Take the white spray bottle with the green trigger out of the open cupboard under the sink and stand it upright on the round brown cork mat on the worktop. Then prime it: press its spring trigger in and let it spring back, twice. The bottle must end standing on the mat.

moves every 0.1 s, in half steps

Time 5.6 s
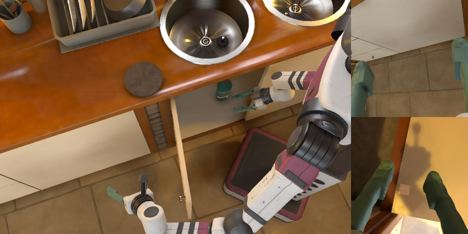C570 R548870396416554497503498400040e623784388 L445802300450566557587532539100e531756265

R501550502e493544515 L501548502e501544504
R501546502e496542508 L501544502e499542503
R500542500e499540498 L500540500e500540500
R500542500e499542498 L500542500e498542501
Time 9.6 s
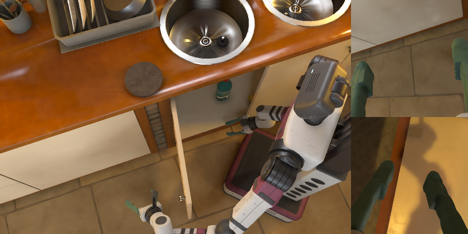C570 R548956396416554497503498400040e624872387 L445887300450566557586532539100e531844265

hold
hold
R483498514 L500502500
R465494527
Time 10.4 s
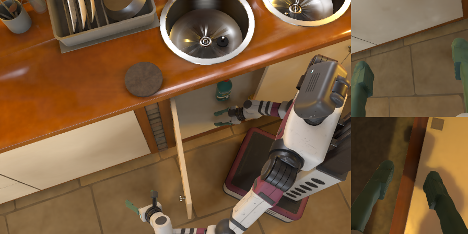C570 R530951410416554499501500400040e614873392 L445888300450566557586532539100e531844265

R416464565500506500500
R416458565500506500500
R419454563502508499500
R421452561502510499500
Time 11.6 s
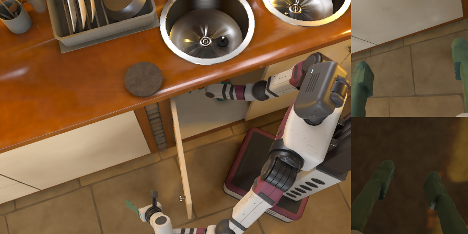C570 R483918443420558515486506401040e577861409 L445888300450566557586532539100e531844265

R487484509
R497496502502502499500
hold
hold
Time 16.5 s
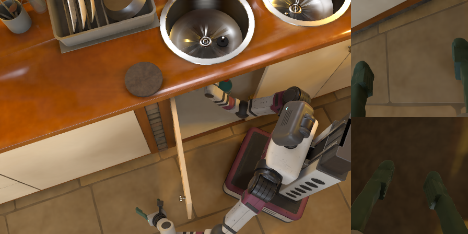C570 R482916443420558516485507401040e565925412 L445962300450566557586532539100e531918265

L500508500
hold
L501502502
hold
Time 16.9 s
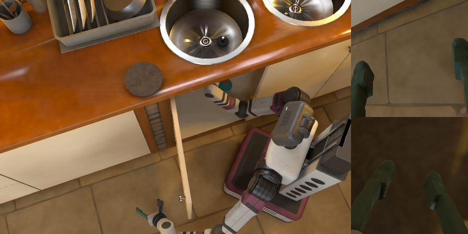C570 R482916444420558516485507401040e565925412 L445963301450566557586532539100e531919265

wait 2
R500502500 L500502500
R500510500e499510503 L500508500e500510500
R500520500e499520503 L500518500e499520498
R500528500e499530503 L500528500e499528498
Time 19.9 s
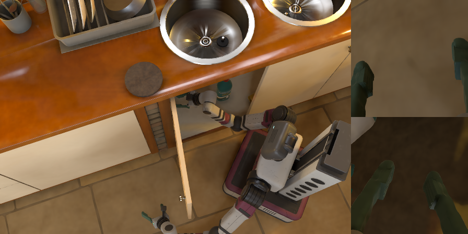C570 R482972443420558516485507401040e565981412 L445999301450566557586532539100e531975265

L500504500
hold
hold
hold
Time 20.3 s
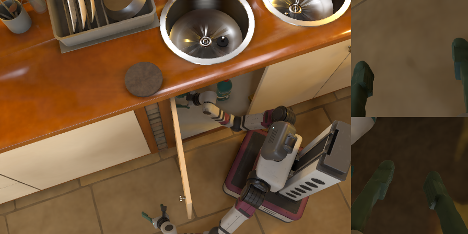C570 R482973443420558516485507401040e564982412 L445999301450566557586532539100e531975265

hold
R496500508498510501500
R490500514496522501500
R485498517494530502500
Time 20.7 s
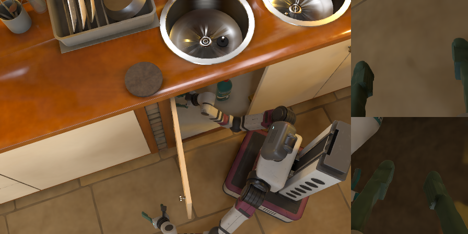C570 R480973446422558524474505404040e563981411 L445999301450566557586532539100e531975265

R483500521494538502500
R485502527496546501500
R485502532497552502500
R488502535498554504500
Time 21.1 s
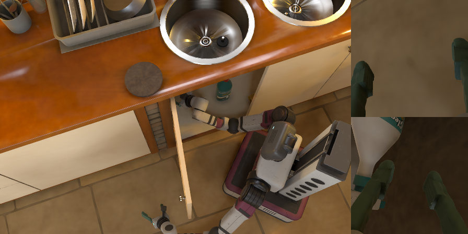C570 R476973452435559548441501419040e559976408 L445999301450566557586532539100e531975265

R493506539501552504500
R499506544503544505500
R503506551503538505500
R507504549503528505500
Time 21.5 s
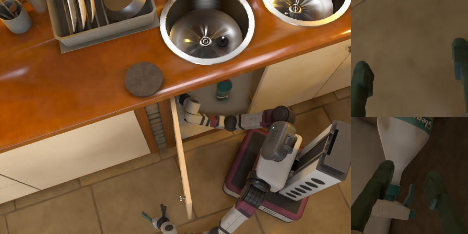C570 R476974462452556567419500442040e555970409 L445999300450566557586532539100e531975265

R507502539504518502500
R503500522501510502500
R501500509
hold
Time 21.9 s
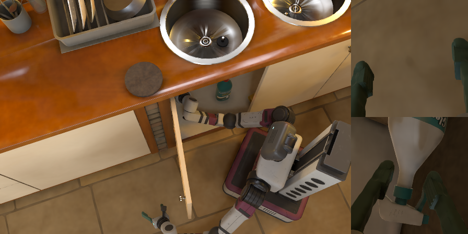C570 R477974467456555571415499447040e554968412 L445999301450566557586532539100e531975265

hold
R490502514503498501500
R482502530503496501500
R479500536501494502500
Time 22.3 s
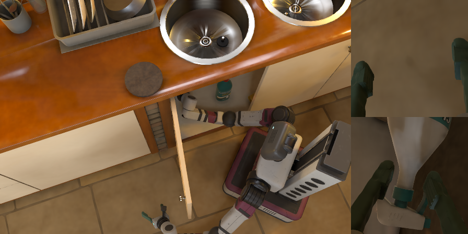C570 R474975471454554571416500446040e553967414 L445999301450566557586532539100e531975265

R479500534
R480500528501498502500
R484498523
R486498522500498500500
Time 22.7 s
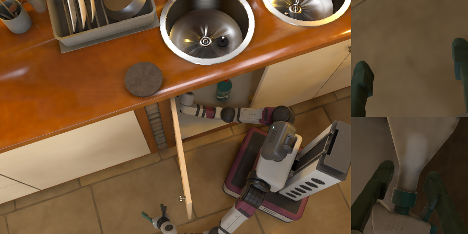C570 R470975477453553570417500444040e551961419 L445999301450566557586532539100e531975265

R486500522
R486500522
R488500518
R492500510
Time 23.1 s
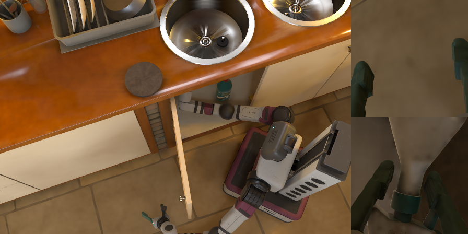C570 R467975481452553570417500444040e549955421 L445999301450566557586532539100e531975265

R498500504
hold
R502500499500500500460
hold
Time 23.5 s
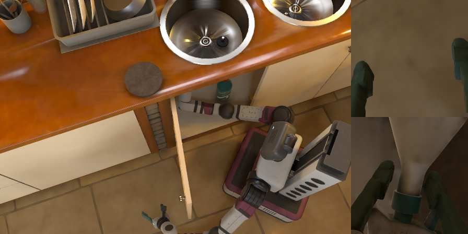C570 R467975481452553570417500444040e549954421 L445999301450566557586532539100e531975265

R500500500
hold
hold
hold
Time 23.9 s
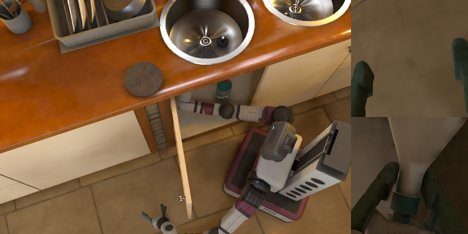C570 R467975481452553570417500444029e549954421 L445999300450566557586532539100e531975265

hold
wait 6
R501498502
hold
hold
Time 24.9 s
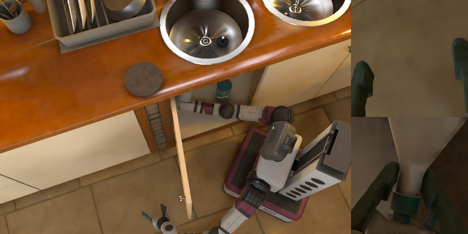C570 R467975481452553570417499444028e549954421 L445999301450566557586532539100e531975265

hold
R501486487500496500500
R500472476500490500500
R502458464501480502500
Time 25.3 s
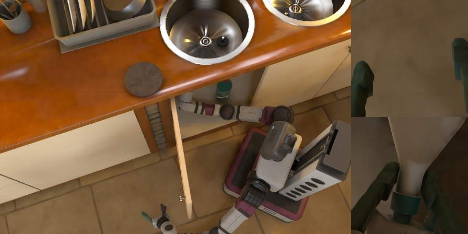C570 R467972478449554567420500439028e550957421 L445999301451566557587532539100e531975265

R511452456501472502500
R515466444501460502500
R515478429501452502500
R521490418501446502500
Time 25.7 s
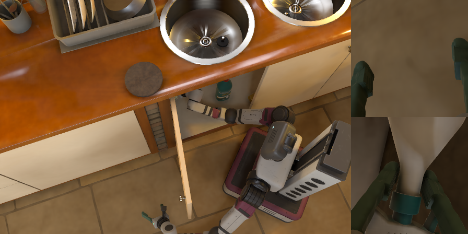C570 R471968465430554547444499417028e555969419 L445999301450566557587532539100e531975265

R526494410502442503500
R524496408502446503500
R519492414502452503500
R510484430505460507500
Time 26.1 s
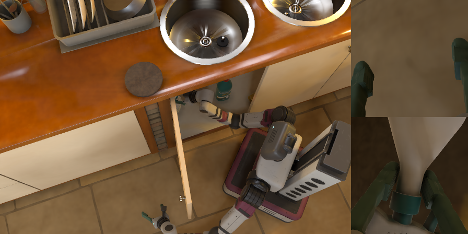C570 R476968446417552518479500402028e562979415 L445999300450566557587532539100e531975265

R504482449505472511500
R501484473504484509500
hold
hold
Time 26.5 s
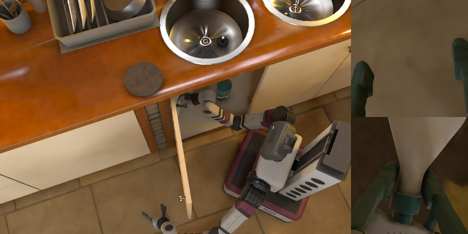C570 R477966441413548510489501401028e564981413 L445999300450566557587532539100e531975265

R501494497
hold
hold
R500488500e500494500 L500492500e500494500
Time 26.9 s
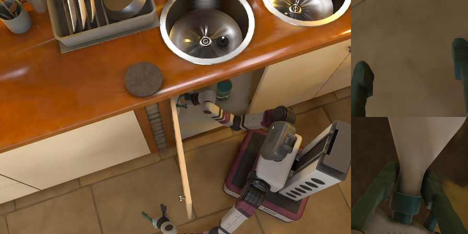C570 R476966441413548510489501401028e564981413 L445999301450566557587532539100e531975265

R500478500e500484500 L500482500e500484500
R503468501e500472500 L502472499e500474500
R503460501e500464500 L502464499e500464500
R502452499e498458501 L500456500e500458500
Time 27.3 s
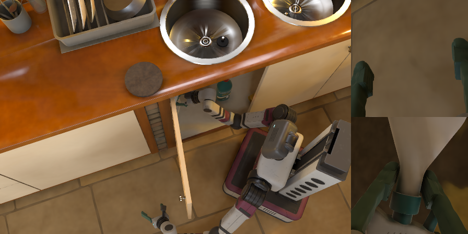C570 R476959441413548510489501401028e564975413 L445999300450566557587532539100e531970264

R502442499e495454503 L500448500e499454496
R502444499e495454503 L500448500e499456496
R502450499e498458501 L500456500e500458500
R500456500e500460500 L500460500e499460503
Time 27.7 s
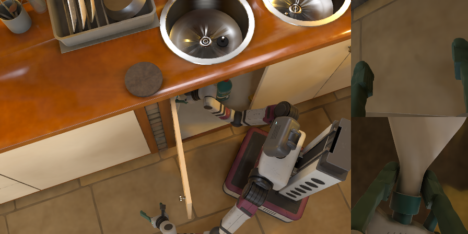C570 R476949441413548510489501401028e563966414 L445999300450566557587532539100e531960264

R502456499e500460500 L500458500e500460500
R503454501e498460501 L500456500e500460500
R503456501e500460500 L500460500e500460500
R502454499e500458500 L500460500e500460500
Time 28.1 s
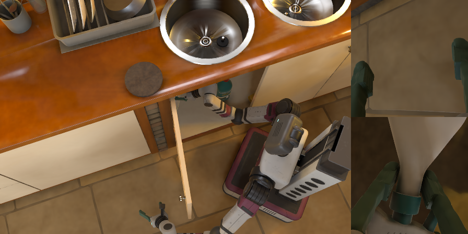C570 R477940441413548510489501401028e563957414 L445993300450566557587532539100e531951264

R502454499e499458498 L501458502e500460500
R502452499e498458501 L501456502e500458500
R502456499e500460500 L502460499e500460500
R502456499e500460500 L502460499e500460500
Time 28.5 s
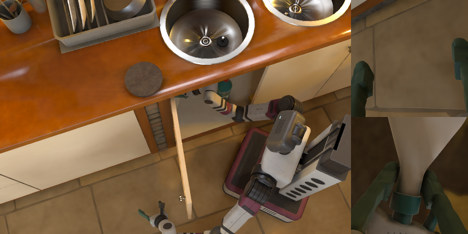C570 R476931441413548510489501401028e563947414 L445984300450566557587532539100e531942264

R502454499e500458500 L500458500e500460500
R502452499e498458501 L500456500e498458501
R503454501e500458500 L500458500e498460501
R503456501e500458500 L500458500e500460500
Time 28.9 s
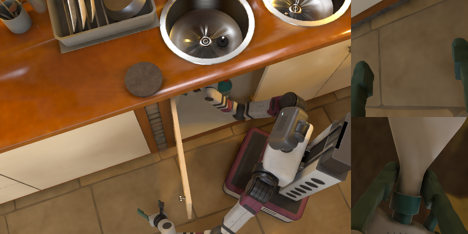C570 R477922441413548510489501401028e563938414 L445975301450566557587532539100e531933264

R502454499e500458500 L500458500e500460500
R502456499e500460500 L502462499e499462503
R502464499e503464498 L502470499e499464506
R502478499e503476498 L500480500e499476506
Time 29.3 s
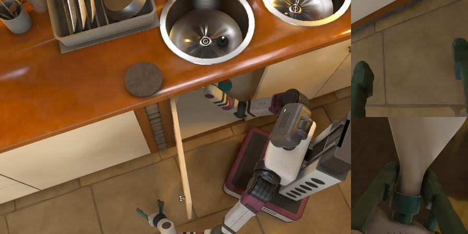C570 R476914441413548510489501401028e564930413 L445967300450566557587532539100e531924264

R502488499 L500490500
hold
hold
hold
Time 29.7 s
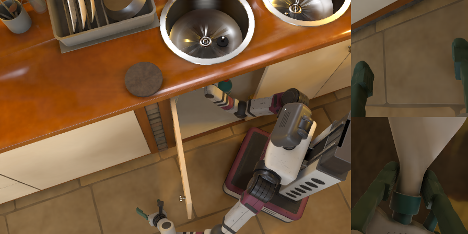C570 R476914441413548510489501401028e564929413 L445967301450566557587532539100e531923265

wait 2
L500496500
L500494500
Re503494498 L500490500e498490501
L502486499e499486503
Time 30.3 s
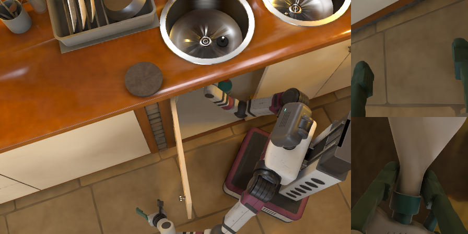C570 R476913441413548510489501401028e564928413 L445966300451566557587532539100e531922265

R502496499 L502484499e501484502
Re507492495 L500484500e500484500
Re507490495 L500480500e500482500
Re508486494 L500474500e500478500
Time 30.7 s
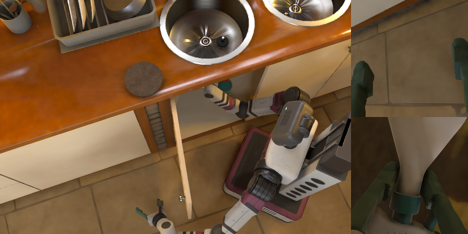C570 R476914441413548510489501401028e566926412 L445962300450566557587532539100e531918265

Re510484493 L502472499e500474500
Re510482493 L503470501e500472500
Re512482492 L501470502e500470500
Re512480492 L500468500e498468501
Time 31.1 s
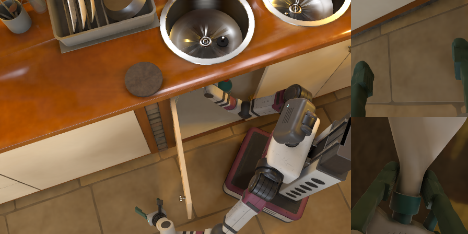C570 R476914441413548510489501401028e568922410 L445955301450566557587532539100e531912265

Re512478492 L502464499e500466500
Re513476491 L502462499e500464500
Re513474491 L500460500e498462501
Re514472493 L500458500e498460501
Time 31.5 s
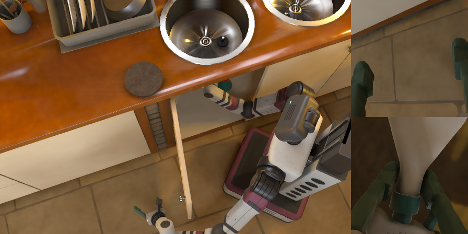C570 R476914441413548511489501401028e571917408 L445947301450566557587532539100e531904265

R503496501e513470494 L502458499e500460500
Re513470494 L502456499e500458500
Re512468492 L500454500e500458500
Re510468493 L500454500e499458498
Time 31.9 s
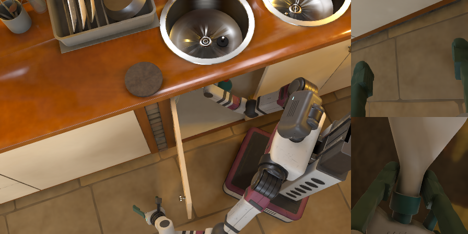C570 R476914441413548511489501401028e574910407 L445937301450566557586532539100e531895264

Re510468493 L502454499e499458498
R503494498e509466496 L502454499e501458497
Re509466496 L502454499e499458498
Re508466497 L502454499e499458498
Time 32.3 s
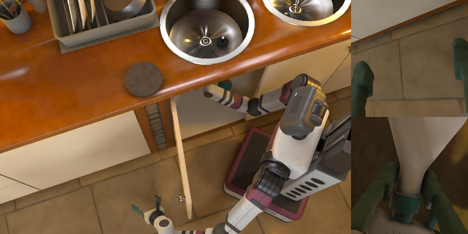C570 R476914441413548510489501401028e576903406 L445927300450566557587532539100e531885264

Re508466497 L500456500e500460500
Re506464498 L500460500e498462501
Re504464499 L503460501e500460500
Re504462499 L503458501e500460500
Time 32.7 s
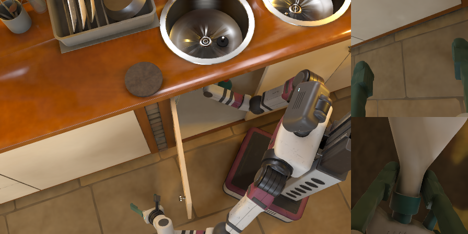C570 R476914441413548510489501401028e578895406 L445918301451566557587532539100e531876264

Re504462499 L502456499e500458500
Re503462501 L502458499e498458501
Re501460502 L502458499e498460501
Re501460502 L500460500e499460503
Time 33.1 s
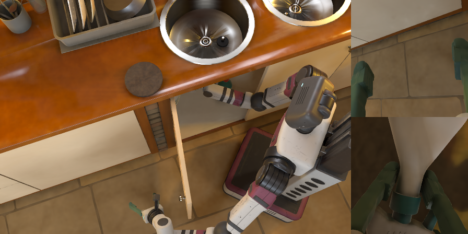C570 R476914441413548511489501401028e579886406 L445909300450566557587532539100e531867264

Re499460503 L500462500e499462503
Re498460504 L502464499e499464503
Re496458505 L502466499e499464503
Re496460505 L502468499e499466503
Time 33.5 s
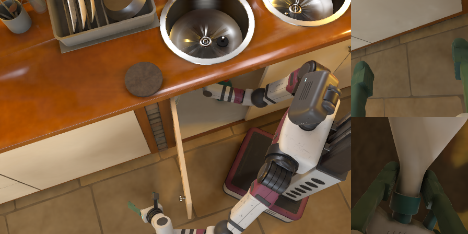C570 R476914441413548510489501401028e578877407 L445901301450566557587532539100e531858264

Re496466505 L502470499e499470503
R502492499e495472503 L502474499e500474500
Re497476502 L502476499e500478500
Re497478502 L502478499e500480500
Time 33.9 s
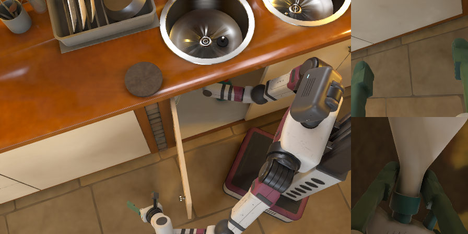C570 R476914441413548511489501401028e577870408 L445896301450566557587532539100e531853265

L500480500e500482500
L500484500e498486501
L502486499e500490500
L502490499e500492500
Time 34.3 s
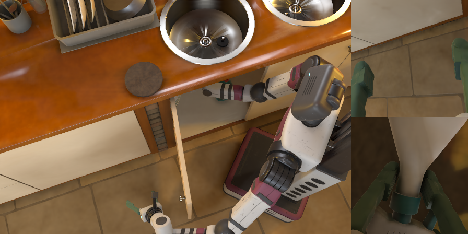C570 R476914441413548510489501401028e576866409 L445893301450566557587532539100e531849265

L502492499
hold
hold
R517506493500500500500 L502498499
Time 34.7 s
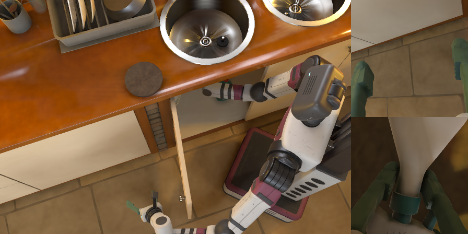C570 R477914441413548510489501401028e576865409 L445893301450566557587532539100e531849265

R533522485499498498500
R547538477498496497500
R554544475498494497500
R566554472498492497500
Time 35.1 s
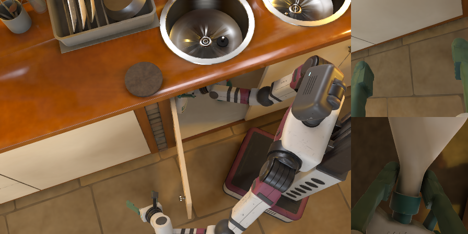C570 R488924436414550507492500400028e583870406 L445893301450566557587532539100e531849265

R572558467499492498500
R576558462501494497500
R578554459500496500500
R579552456500496500500
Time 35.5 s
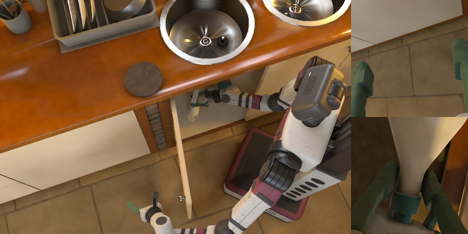C570 R505937428414551504496500400028e596875401 L445893301450566557587532539100e531849265

R579550453
R581546452
R583540451
R585536451
